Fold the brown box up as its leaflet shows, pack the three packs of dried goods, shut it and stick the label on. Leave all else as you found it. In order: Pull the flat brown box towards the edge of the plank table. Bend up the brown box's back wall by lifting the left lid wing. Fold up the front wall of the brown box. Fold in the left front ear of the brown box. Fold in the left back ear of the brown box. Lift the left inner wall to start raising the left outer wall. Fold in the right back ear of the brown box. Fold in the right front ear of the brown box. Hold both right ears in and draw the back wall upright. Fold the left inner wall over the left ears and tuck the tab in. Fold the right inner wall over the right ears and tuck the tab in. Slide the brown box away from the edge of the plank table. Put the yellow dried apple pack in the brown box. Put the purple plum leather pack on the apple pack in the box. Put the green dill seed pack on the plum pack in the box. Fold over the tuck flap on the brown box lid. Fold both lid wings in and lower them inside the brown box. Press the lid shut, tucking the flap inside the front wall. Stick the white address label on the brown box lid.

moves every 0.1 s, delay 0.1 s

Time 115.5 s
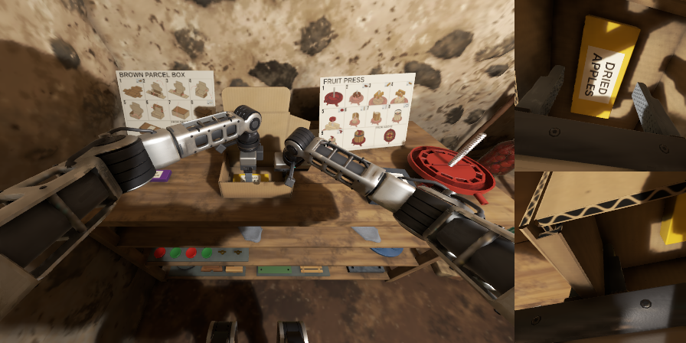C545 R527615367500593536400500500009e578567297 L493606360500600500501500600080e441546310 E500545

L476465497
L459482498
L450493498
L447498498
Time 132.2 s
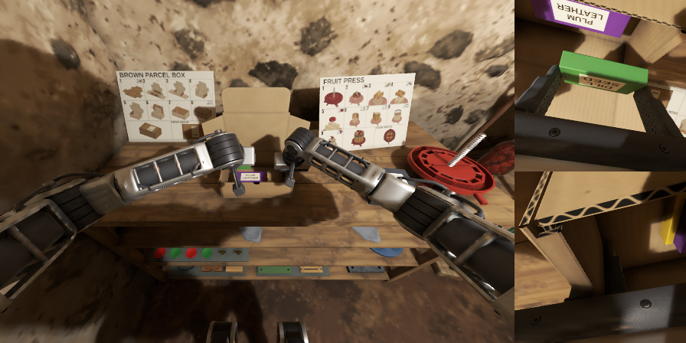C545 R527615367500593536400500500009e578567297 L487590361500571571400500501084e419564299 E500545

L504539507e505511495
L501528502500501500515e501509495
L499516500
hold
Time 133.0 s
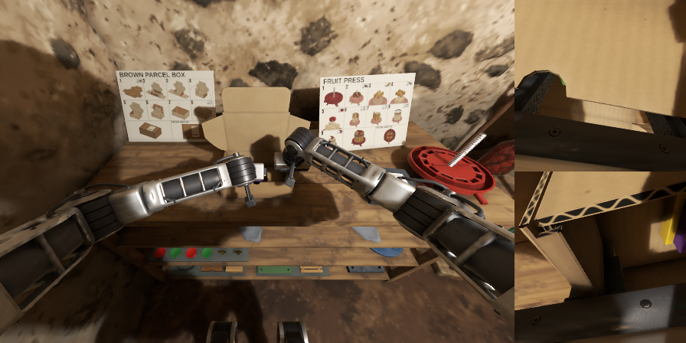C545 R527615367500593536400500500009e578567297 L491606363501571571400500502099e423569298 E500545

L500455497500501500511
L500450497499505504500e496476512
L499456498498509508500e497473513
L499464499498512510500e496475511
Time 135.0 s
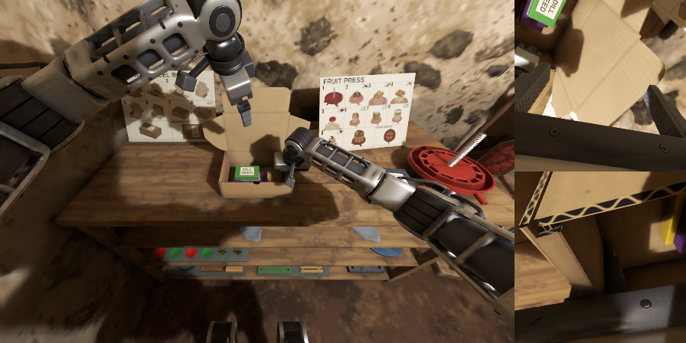C545 R527615367500593536400500500009e578567297 L488544364504584554465450579110e423526310 E500545

L500487519498515511500
L500490522498515511500
L500497525498514510500
L500516525499509507500e513500503
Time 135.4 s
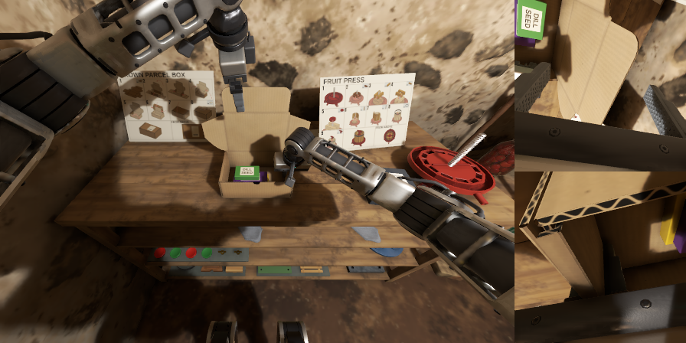C545 R527615367500593536400500500009e578567297 L488539373502586551493449586110e429520311 E500545

L500535522500504503500e506512503
L500539512e499518502
L500532502500500500500
L500518499
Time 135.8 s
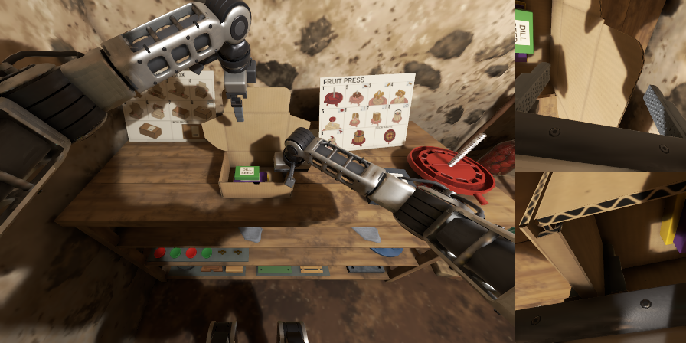C545 R527615367500594535400500500009e578567297 L488553380501587550501450587110e432523311 E500545

L500506500
hold
L500500500500500500460
L500500500500500500460
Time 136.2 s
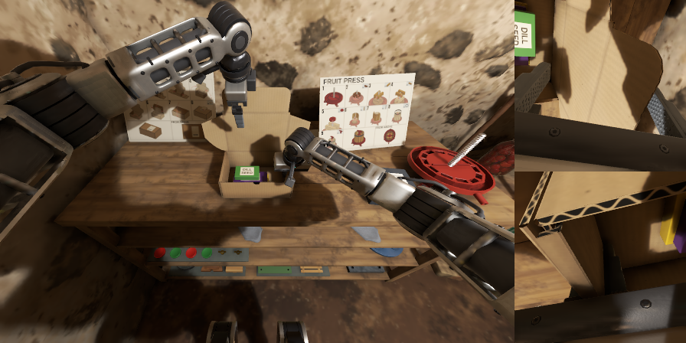C545 R527615367500593535400500500009e578567297 L488555380501587550501450587107e431526311 E500545

L500500501500500500460
L500501501500500500460
L500501501500500500460
L500502500500500500470
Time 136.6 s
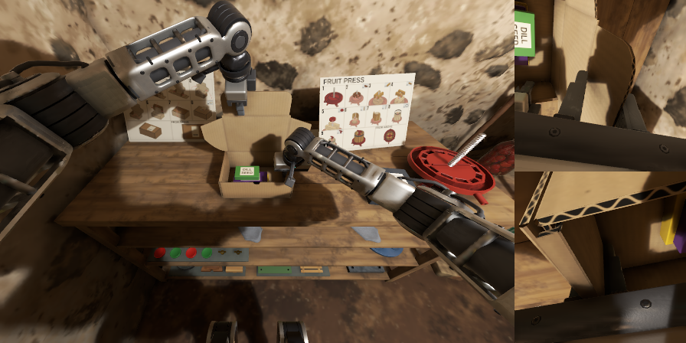C545 R527615367500593536400500500009e578567297 L488555380501587550501450587017e431526312 E500545

hold
hold
hold
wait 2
L500498502
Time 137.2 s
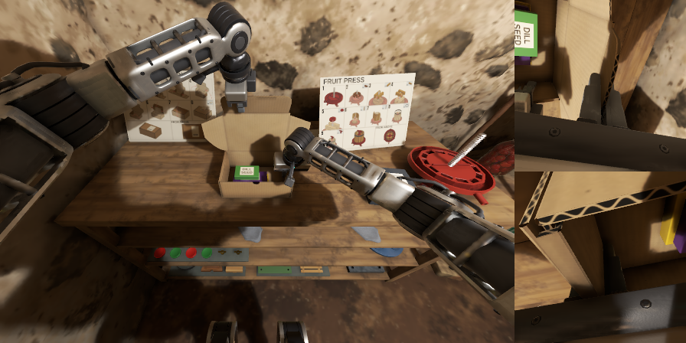C545 R527615367500594535400500501009e578567297 L488556379501587549501451587002e431526311 E500545

hold
L499497501
hold
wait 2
L499499504509500500500
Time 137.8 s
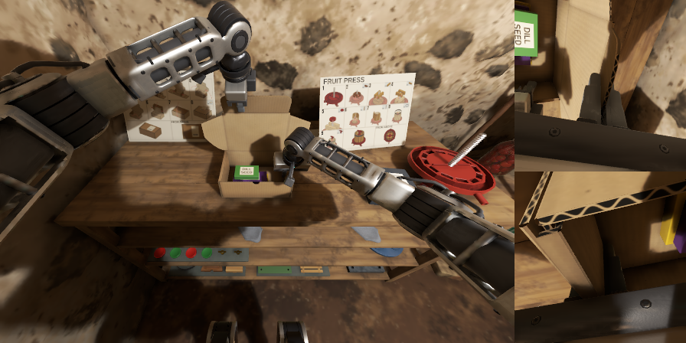C545 R527615368500594535400499501009e578567297 L488556379501587549501451587002e431526311 E500545

L499500506517500500500
L499501506519500500500
L499502506519499500500
L499502507520499500500
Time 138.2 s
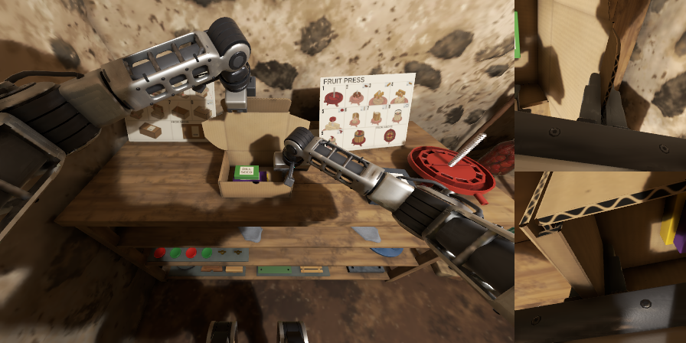C545 R527615368500594535400500501009e577567297 L488556381501577564501436577002e426529310 E500545

L499503507520499501500
L499503507519499501500
L499504507519499500500
L499505507519499500500
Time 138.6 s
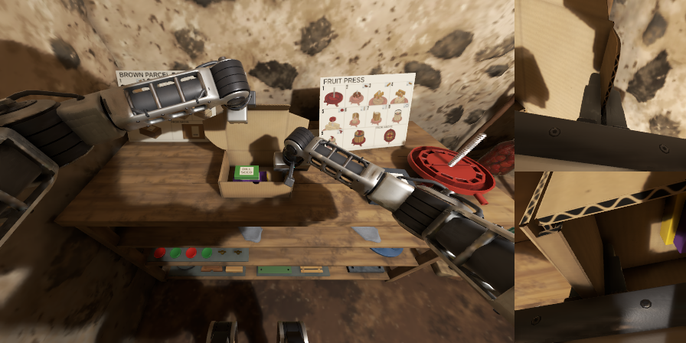C545 R527615368500594535400499500009e577567297 L488557384501556583501417556002e422534309 E500545

L499505507518499501500
L499506507518499501500e499512498
L499507508518499500500
L499507508518499500500
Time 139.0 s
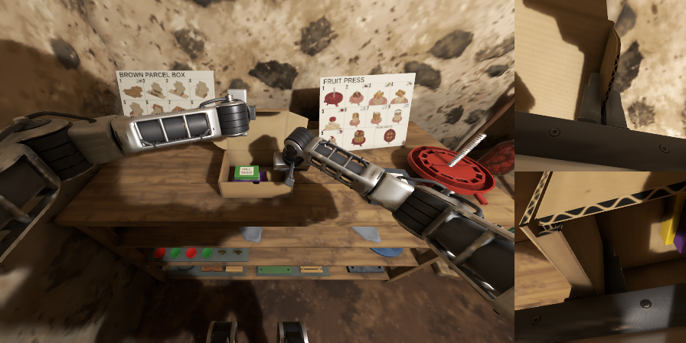C545 R527615368500594535400500500009e577567297 L488559386501531595500405531002e420540308 E500545

L499508508517499500500
L499508508517499500500
L498509508517499500500
L498509508517499500500
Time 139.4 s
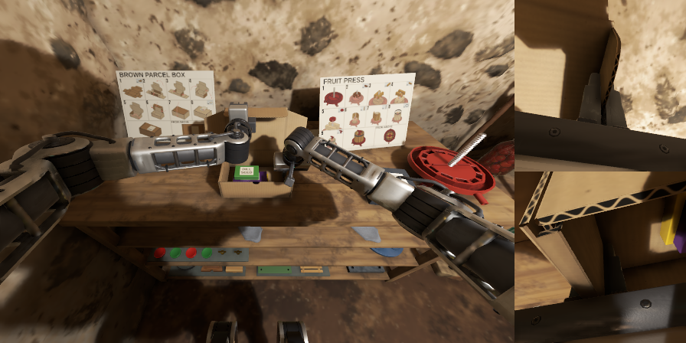C545 R527615368500594535400500500009e577567297 L488561389502503600500400503002e422547307 E500545

L498509508515499500528
L498507505509499500500
hold
hold
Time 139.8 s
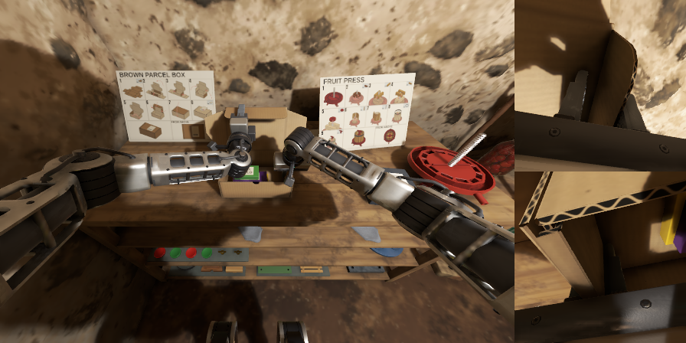C545 R527615368500594535400500501009e577567297 L488563392502480598500402480030e426554306 E500545

L500505499497499500540
L500504494494500500540
L500503489490500500540e490492500
L500500487489500500500
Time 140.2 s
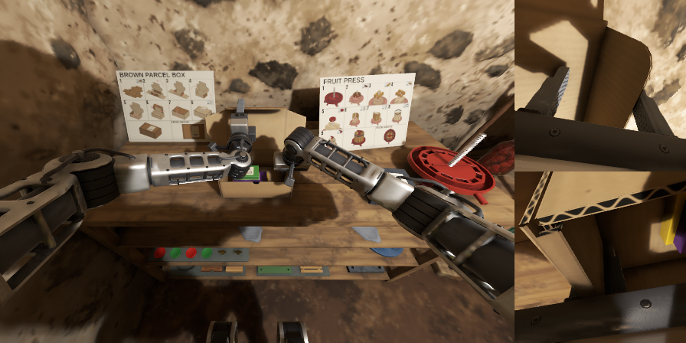C545 R527615368500594535400500501009e577567297 L488563391502483599500401483070e425553306 E500545

L500498484489500500528
L500496471490500500500
R502504498499500500527 L500493456492499500500
L501491450493499500500e487497496
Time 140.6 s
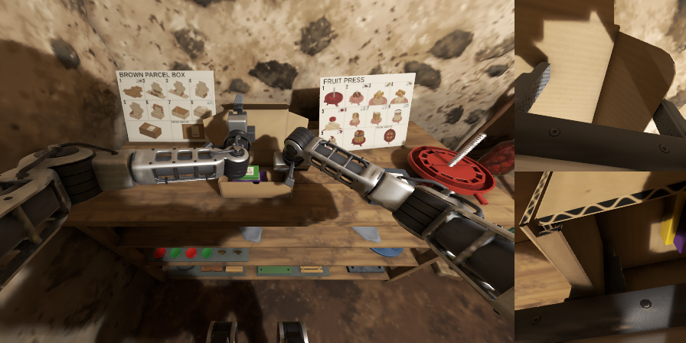C545 R527615368500594535400500500009e578567297 L488562382502498600500400498110e419550305 E500545

R501501498499499500500 L500492453492500499500e489495497
R501488498503494502500 L492495469490501495500e484496494
R502472497507488504500 L484499486488502490500e477496490
R501464497509485505500 L481501494488502487500e473496487
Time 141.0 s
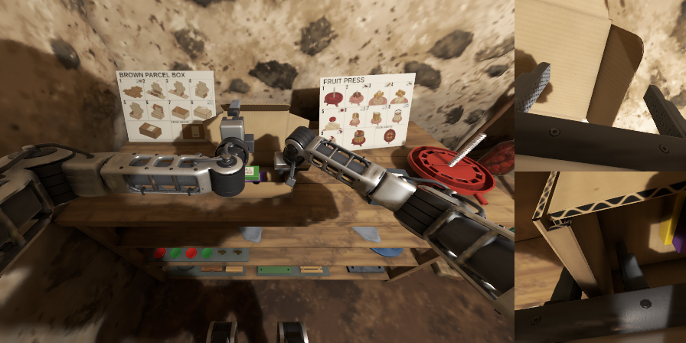C545 R527613367498593536400499497036e579567296 L486559363502511599497401511110e413549303 E500545

R500463497509485505500 L480501495488502486500e473495485
R502464497508485505500 L481501495487502486500
R505466495508485505500 L481501494487503487500
R511469494508485506500e529488486 L482501494487503487500
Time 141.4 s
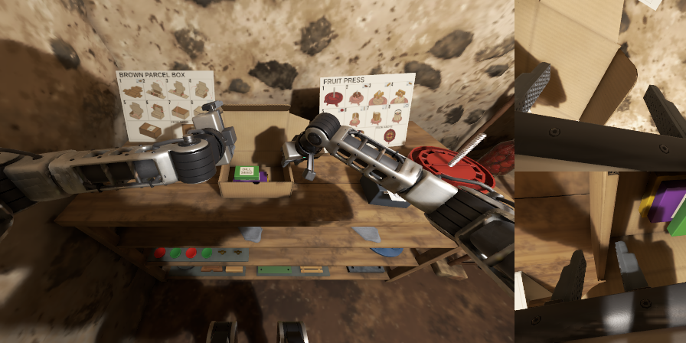C545 R528597366482587546404493474036e590563293 L477559360509529595477407530110e401547297 E500545

R517472492508485506500 L481500494487502487500
R521473491508485505500 L482500495487502487500
R522474491508486505540 L482501495487502487500
R522474496508486505540 L482501497487503487500
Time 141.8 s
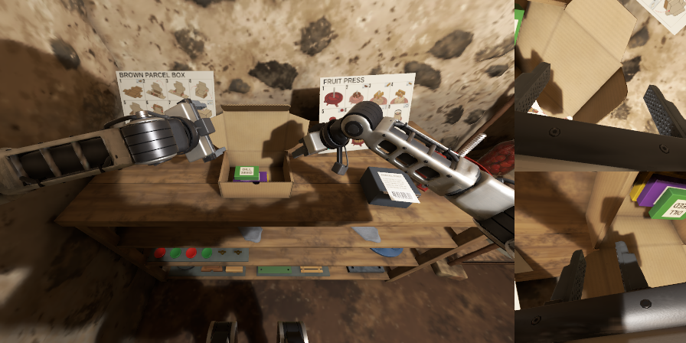C545 R535584362464579550413491451036e604558285 L469560358520545587462422549110e390543288 E500545

R521475502508485505540 L483501499487503487500
R519476510508485505538 L484501502487502487500
R518476517508485505500 L485502505487502487500
R517475521508485505500 L486503509487502487500
